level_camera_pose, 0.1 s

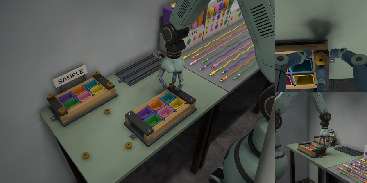R 117 634 743, 0 100 0, 99 0 12, 43, tips 0 -30 146, 25 15 147, -25 15 147. Base. Camera 1496, -3 67 74, 100 5 0
R529659436500600500599500512043t500500500i500500500m500500500 B500500500

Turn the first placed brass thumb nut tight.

R529659436500600500584500554043t500500501
